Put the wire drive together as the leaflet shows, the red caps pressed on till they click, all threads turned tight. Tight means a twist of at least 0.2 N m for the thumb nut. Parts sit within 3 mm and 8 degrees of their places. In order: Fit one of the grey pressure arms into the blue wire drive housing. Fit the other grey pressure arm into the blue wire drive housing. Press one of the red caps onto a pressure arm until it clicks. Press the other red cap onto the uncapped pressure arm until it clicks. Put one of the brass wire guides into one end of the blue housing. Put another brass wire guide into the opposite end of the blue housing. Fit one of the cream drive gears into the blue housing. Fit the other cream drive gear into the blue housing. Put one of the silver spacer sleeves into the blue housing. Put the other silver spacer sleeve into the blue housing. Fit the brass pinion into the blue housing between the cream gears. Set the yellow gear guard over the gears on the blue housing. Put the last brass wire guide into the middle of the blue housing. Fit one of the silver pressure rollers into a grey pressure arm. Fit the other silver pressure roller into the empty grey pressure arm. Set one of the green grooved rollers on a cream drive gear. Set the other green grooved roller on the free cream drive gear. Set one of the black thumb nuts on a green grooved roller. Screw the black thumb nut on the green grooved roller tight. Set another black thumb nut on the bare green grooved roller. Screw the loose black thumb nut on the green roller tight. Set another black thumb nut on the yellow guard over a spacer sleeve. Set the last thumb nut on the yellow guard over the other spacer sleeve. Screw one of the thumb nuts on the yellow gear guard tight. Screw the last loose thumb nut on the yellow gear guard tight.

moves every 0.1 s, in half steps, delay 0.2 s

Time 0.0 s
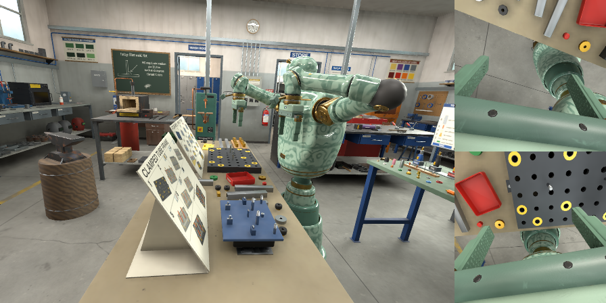C516 R516540532500600501480499598110e520488604 L562540453499600501479499598110e620495410

hold
R500506500 L500506500e495518497
R500520500e502498499 L500520500e485548492
R500532500e502500499 L500532500e480572491
R500530500e502504500 L500532500e481572491
R502518500e502504500 L500520500e485556492
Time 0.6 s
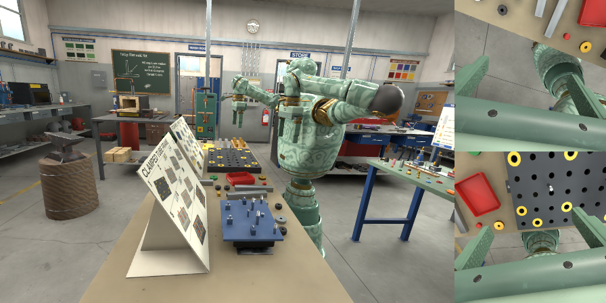C516 R516543532500600501480499598110e520488604 L562542454499600501479499598110e618500409

Re504494501 L502504500e490530498
hold
hold
hold
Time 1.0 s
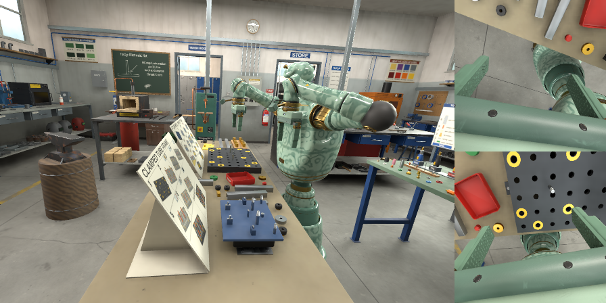C516 R516546532500600501480499598110e521488604 L562546453499600501479499598110e615511408

hold
B501499499
B504495498
B508490496
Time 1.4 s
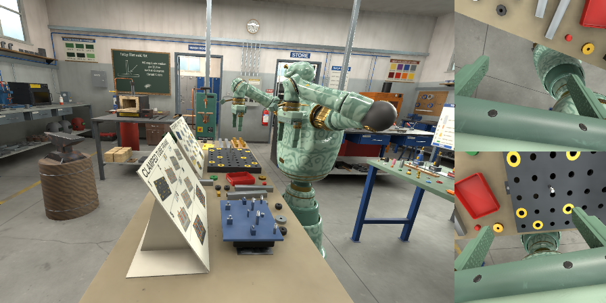C516 R516547532500600501480499598110e521488604 L562546453499600501479499598110e615511408

B512484494
R497500503 B515479492
B519475490
B522472489
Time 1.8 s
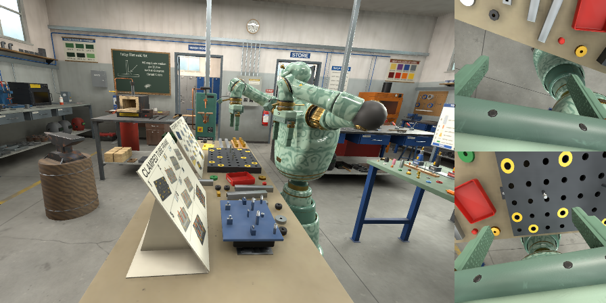C516 R512546536500600501481499598110e518488608 L557546457499600501480499598110e610511411

B524468488
B525465487
B527464486
B528463485
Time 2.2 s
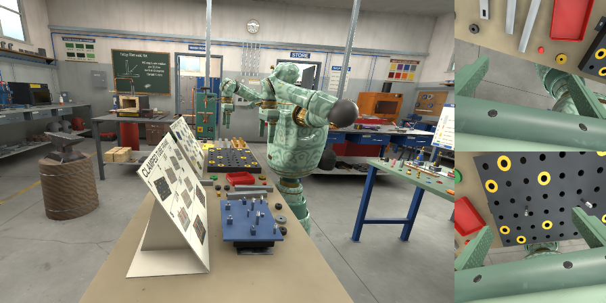C516 R499546551500600501484499599110e509488621 L541546470499600501484499599110e595511421

B527463485
B526465486
B525467487
B522470488
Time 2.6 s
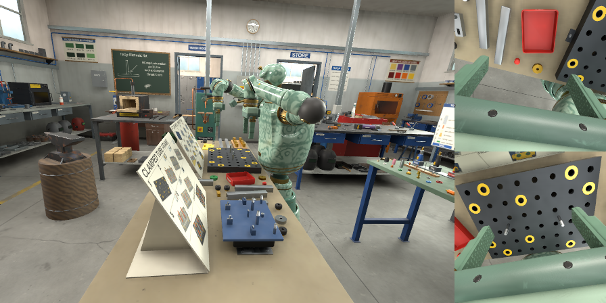C516 R485547569500600501489499599110e498488638 L524546487500600501488499599110e576511435

B520474490
B517478492
B513483493
B508489495
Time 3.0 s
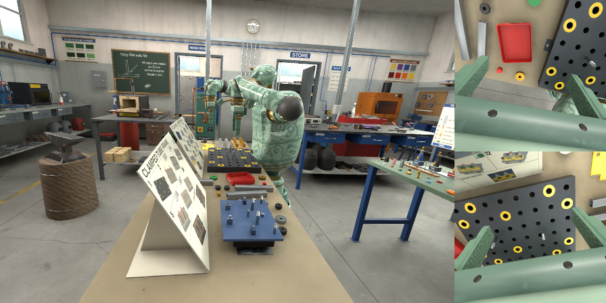C516 R475546584500600501492499600110e489488652 L511546500500600501491499600110e560511447

B504494498
hold
hold
hold
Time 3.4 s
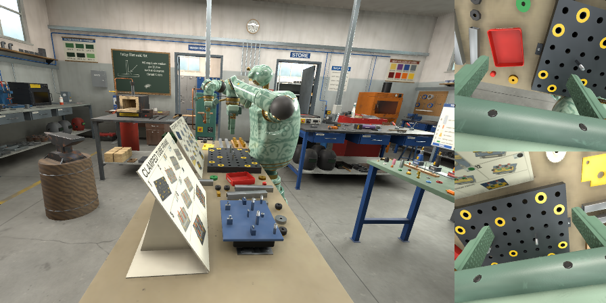C516 R471546589500600501493499600110e486488659 L507546505500600501492499600110e554511452

hold
R491506519500516500460 L503510480500494500469
R482512539500536502460 L507522454500484500500
R470522563501564504460 L511538422500466500500
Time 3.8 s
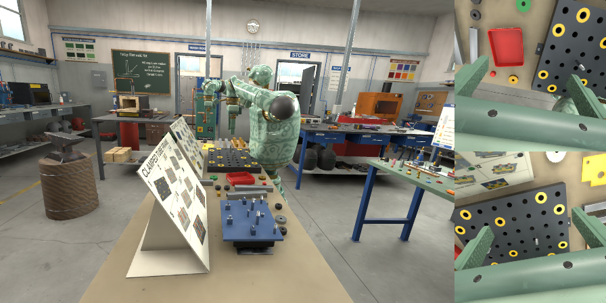C516 R471547589500600501494499600109e486488659 L507546504499600501492499600110e554511452

R462526579501588504468 L514548398498450500500
R461528583501602502500 L520556383498434500500
R462526579503606503500 L527560379498424500500
R466526572505606503500 L533562380498416500500e587542515
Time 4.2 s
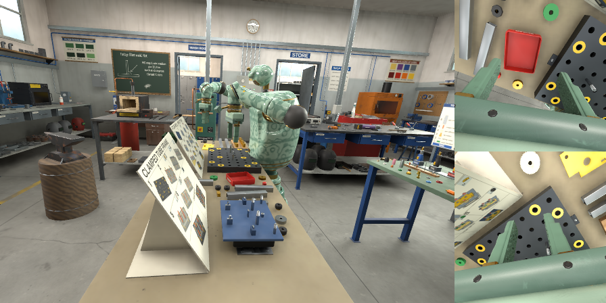C516 R465551602498600502543499590038e487491668 L509555487500600501465499594079e566519451

R469524569505606503500 L541562382498412500500e576540518
R472522565506606501500 L548562388498412500500e573538522
R472520563508606502500 L559562391496412499500e568532525
R475520560508606500500 L568562397496416499500e563532528
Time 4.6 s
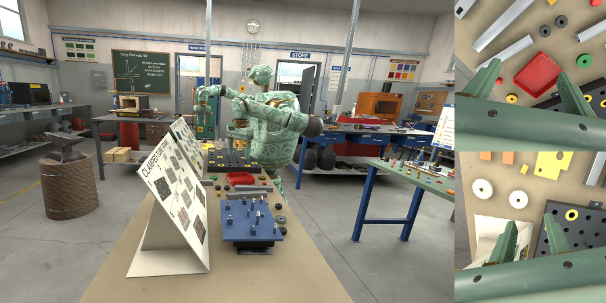C516 R458556615498600505590499544038e488495678 L515566465500600501423499564079e584528453

R476520558506604499500 L574562405498422500500e559530529
R476520558504606499500 L574566413498432500500e554534532
R476520556505606497500 L568568424498444500500e540536528
R477516554505606497500 L545562449498462501500e524528520
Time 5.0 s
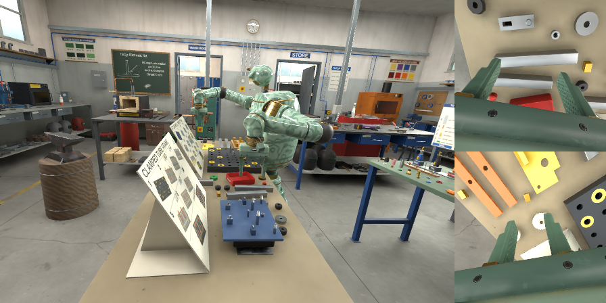C516 R452561629505599509592499461038e489500683 L530581441500600501400500503079e598534459

R479522553505606495500 L525552473498480500500e513526513
R475518552503608495500 L506528491e503512505
R478518550503606495500 L500508498498498500500e503504503
R478518550501606494500
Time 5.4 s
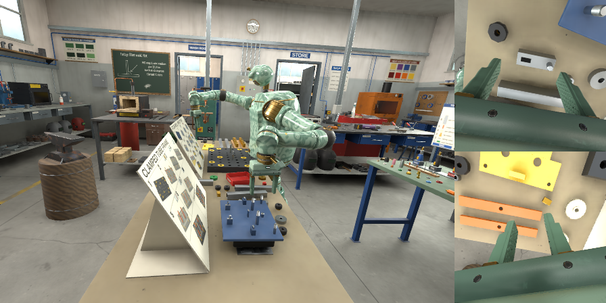C516 R447565640514599505539499408038e490505688 L538593432500600501402501480079e603541463

R476518550499604496500
R476520550499606496500
R474518549499606496500
R471518551497608495500
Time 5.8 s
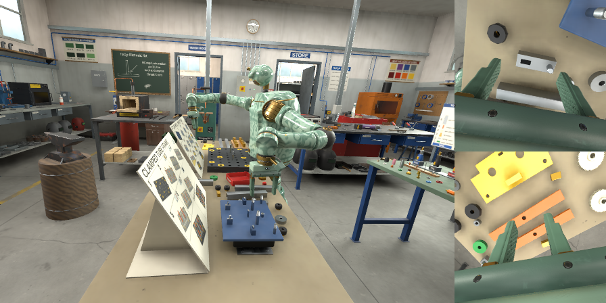C516 R441569650517598492464499407038e492511693 L538593432501600500402501479079e603541463

R471518551495606497500
R469520552494606499500
R468520554496606499500
R466520558496608501500
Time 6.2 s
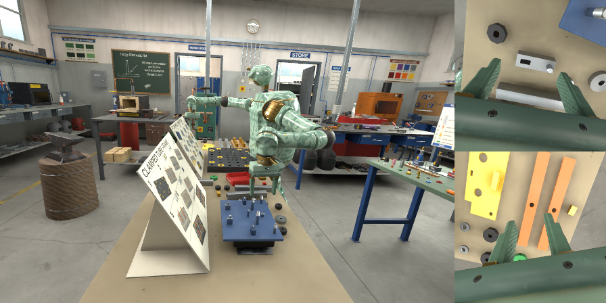C516 R435572660509597479410500457038e496517699 L538593432500600500402500479079e603541463

R465520561494606501500
R464522565493606502500
R463524569495606503500
R459526575497606505500
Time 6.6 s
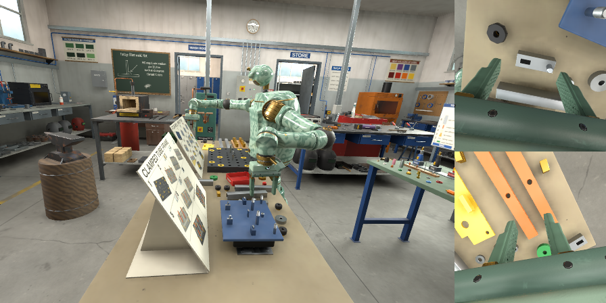C516 R428577672492596475405500532038e502523705 L538593432500600500402500479079e603541463

R458530578497606505500
R460538581497600505500
R462544579499590506500
R475544554501564504500
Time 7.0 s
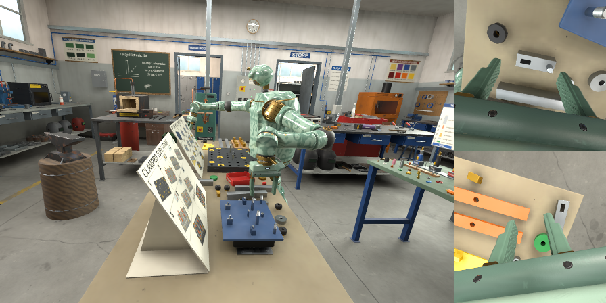C516 R419583688474595486454501589038e505527708 L538593432500600500402500479079e603541463

R488540526501536502500
R496524509501514502500
hold
hold
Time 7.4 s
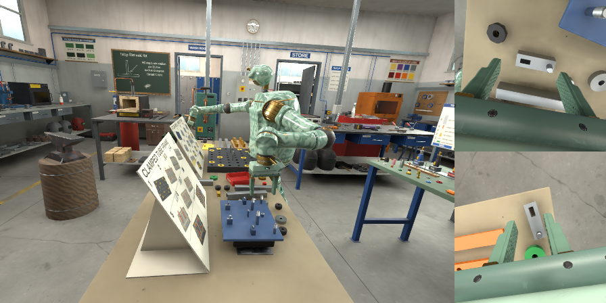C516 R414592697468595497492500600038e504532706 L538593432500600500402500479079e603541463

hold
hold
R494508501500488500500 L492508498500498500500
R489520502500478500500 L486520497500496500500
R491540502500482500500 L488540497500496500500
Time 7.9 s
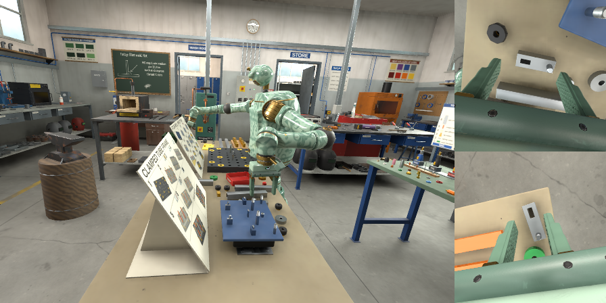C516 R414592697467595498493500600038e504532706 L538593432500600500402500479079e603541463

R498552501500492500500 L496554499e495524505
R502544500 L502548500
R502528500 L502530500
L502514500
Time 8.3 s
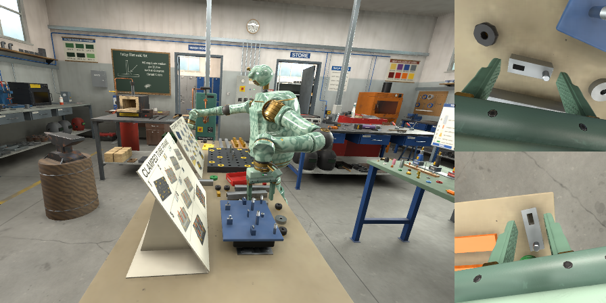C516 R412600697468595494481500598038e502536703 L536601431501600500403501477079e601543463

hold
hold
R502500500500500500462 L500500500500500502460
L500500500500500500460
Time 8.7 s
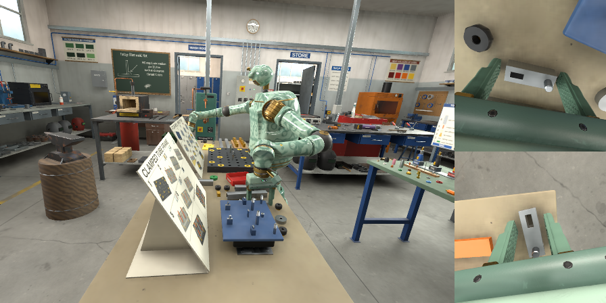C516 R412603698468595494481500598038e501538703 L536605431501600500403501477079e601545463

R500500500 L502500500500500500460
L502498500500500500490
L500500500500500500490
L500500500500500500490
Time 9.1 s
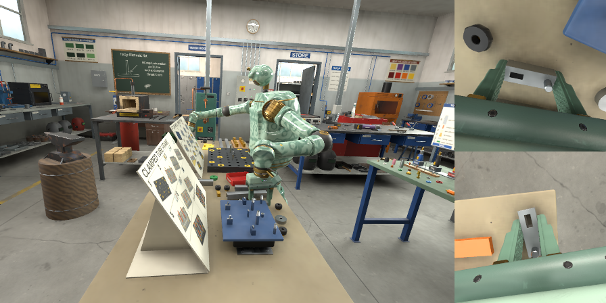C516 R413603698468595494481500598021e501538703 L536605431500600500403500477062e601545463

hold
hold
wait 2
R502478499500496500500 L500478500
R504454493500492500500 L497456505500504500500e501486496
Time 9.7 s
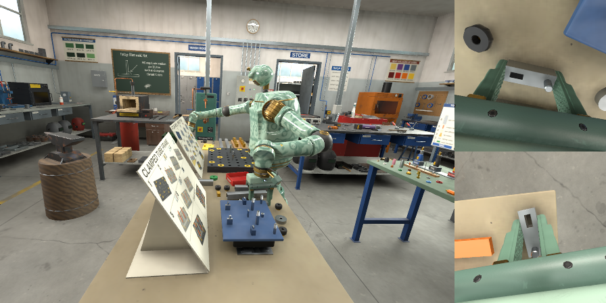C516 R412603698468595494481500598021e501538703 L536605431500600500403500477062e601545463

R515426471500480500500 L482430522500512500500e496478491
R528414443500468500500 L465418543500520500500e489470485
R543420416500456500500 L447426567500526500500e473464477
R552432397499448498500 L432442584500532498500e460462472
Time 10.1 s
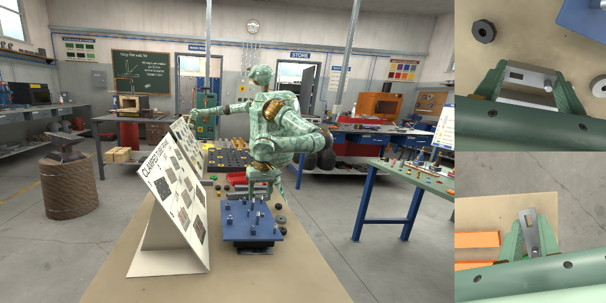C516 R413597696468594493477500597021e503534705 L535599432500600500402500479062e601542463

R558448386499442498500 L425460597502536499500e446462468
R562460381499440498500e504480507 L424472601502540500500e437466472
R564466378499442498500e498482500 L429478606502542500500e430470473
R564466380498444500500e491484494 L436478610502542500500e424466475
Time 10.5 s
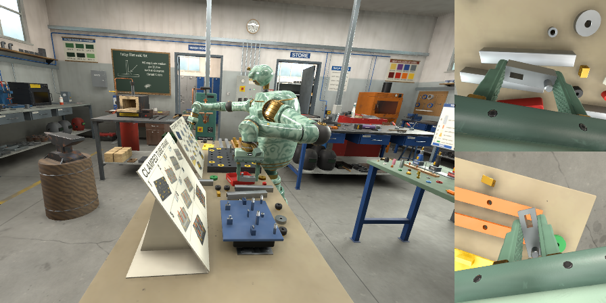C516 R424581676473595482443499582021e507528710 L522584450500600499400501502062e594535457

R564468382498448500500 L443478616502542500500e416462480
R559470391499456498500 L449478619502544500500
R548474413499468498500 L454476623502542500500
R533484440498482500500 L460478624502540500500
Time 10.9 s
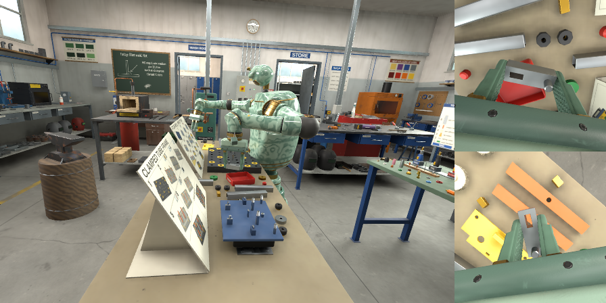C516 R437574652481595473416499554021e506525709 L509580472501600499405501532062e578528452

R518490469498492500500 L466478625502538500500
R507496489 L471478627502536500500
L476480624504532501500
L478480616504528501500e393448542
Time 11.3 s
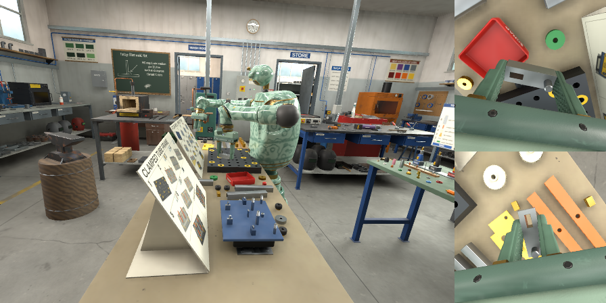C516 R445571639486595471409500541021e503524707 L500576497501600499418501557062e556517452

L484484593502520500500
L489488563501512502500
L496494532
hold
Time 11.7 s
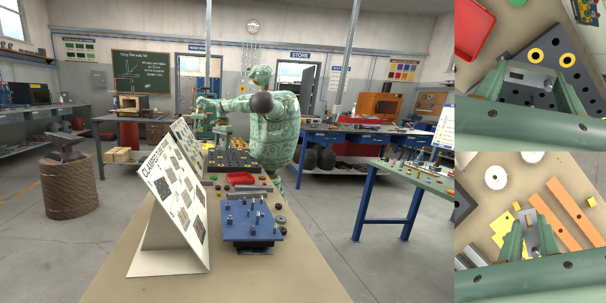C516 R445571639487595470409500541021e503524707 L496573518501600499430501572062e533507459

hold
hold
hold
B500502500
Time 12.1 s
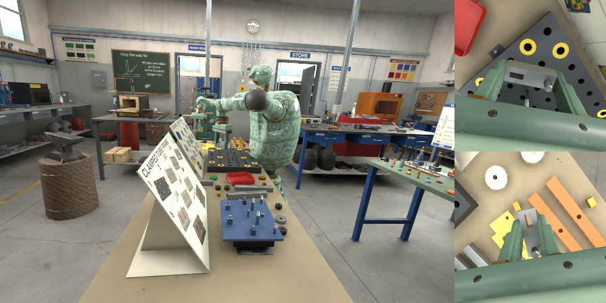C516 R445571639487595470409500541021e503524707 L495572524500600500432500574062e530505461

B499505500
B499509500
B498513500
B497518500
B496522500
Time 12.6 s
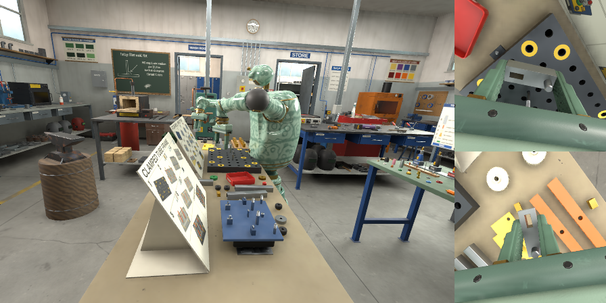C516 R445571637487595470409500541021e503524705 L495572522500600500432500574062e530505459

B496525500
B496529500
B495533500
L500500500 B494536500
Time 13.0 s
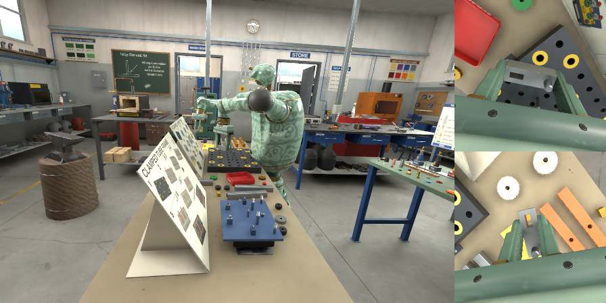C516 R447571628487595470409500541021e505524696 L497572514500600500432500574062e532505451

B494539500
B493543500
B493546500
B492548500
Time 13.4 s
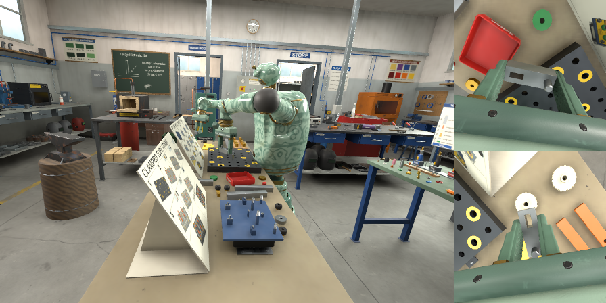C516 R451571614487595470409500541021e509524682 L501572499500600500432500574062e536505437

B492551500
B492553500
B491555500
B491557500
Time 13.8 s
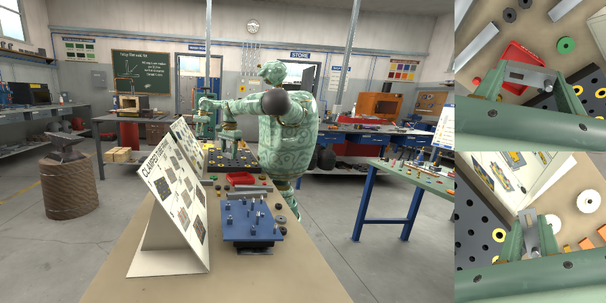C516 R455571594487595470409500541021e513524662 L505572480500600500432500574062e540505417

B491559500
B490560500
B490561501
B490562500
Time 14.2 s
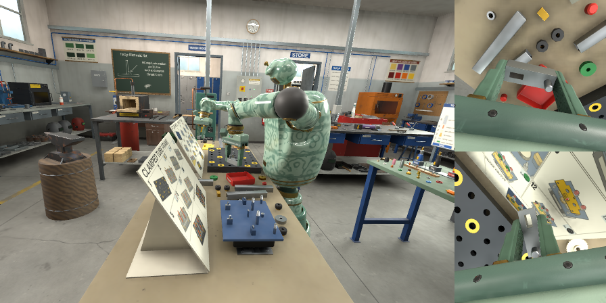C516 R461571571487595470409500541021e519524639 L511572457500600500433500574062e546505394

B490562500
B490563500
B490562500
B490562500
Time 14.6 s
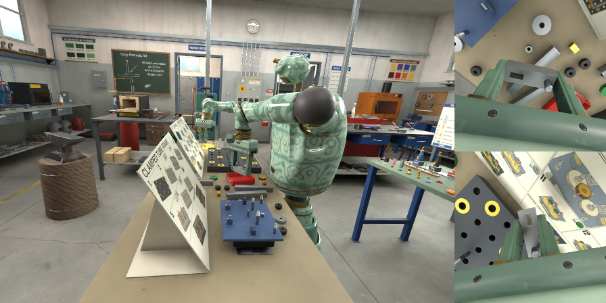C516 R467571546487595470409500541021e525524614 L517572432500600500432500574062e552505369

B491560500
B491560500
B490560500
B490558500
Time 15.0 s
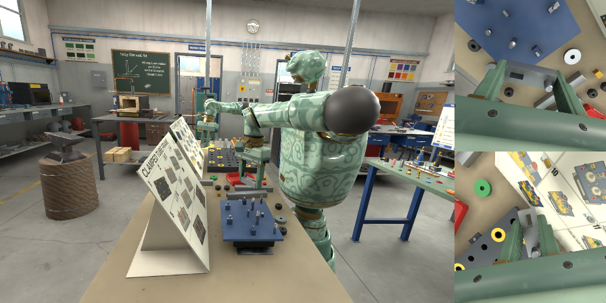C516 R473571521487595470409500540021e531524589 L523572406500600500432500574062e558505344

B491557500
B492555500
B492552500
B492549501
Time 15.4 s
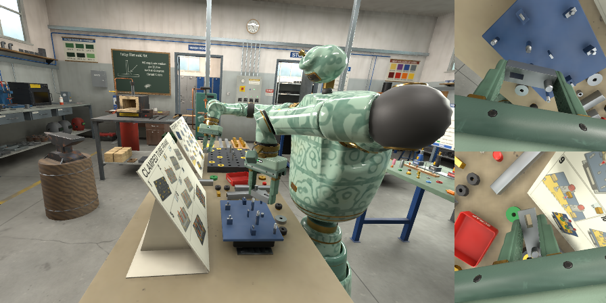C516 R479571497487595470409500541021e537524565 L529572382500600500432500574062e564505320

B492547500
B493545500
B493542500
B494538500
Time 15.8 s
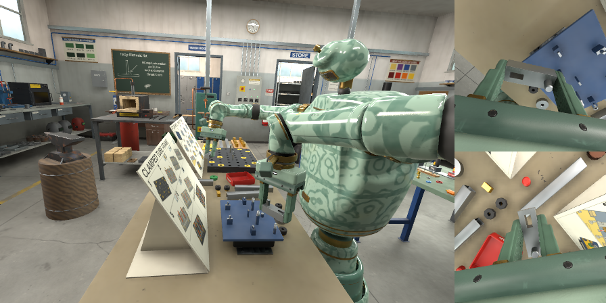C516 R483571476487595470409500540021e541524544 L534572362500600500432500574062e569505299

R502498500 B495534500
B495531500
B495528500
B496524500
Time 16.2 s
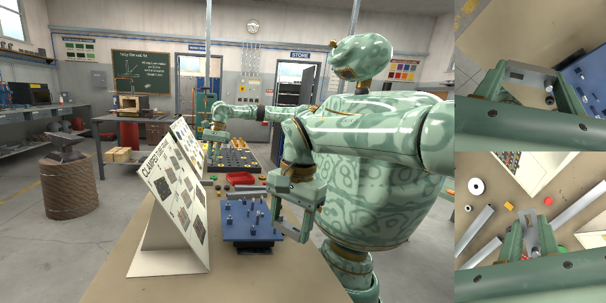C516 R487571460487595470409500540021e545524528 L537572346500600500432500574062e572505283

B497521500
B498517500
B498512500
B498508500
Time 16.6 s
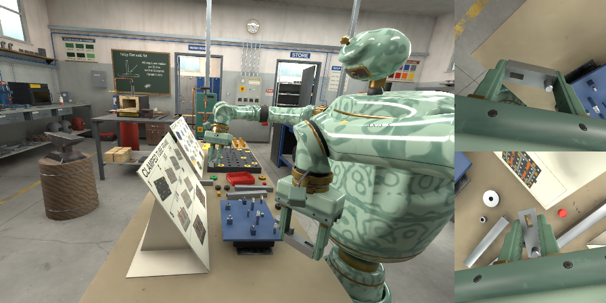C516 R490571450487595470409500540021e548524518 L540572336500600500432500574062e575505273

hold
hold
hold
hold
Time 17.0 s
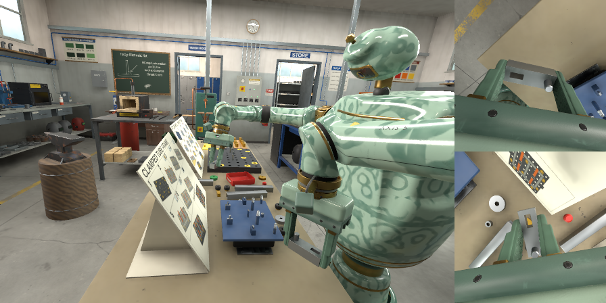C516 R491571446487595470409500540021e549524514 L541572332500600500432500574062e576505269

hold
R507498489500482500500
R510498478500462500500
R515498464500434500500
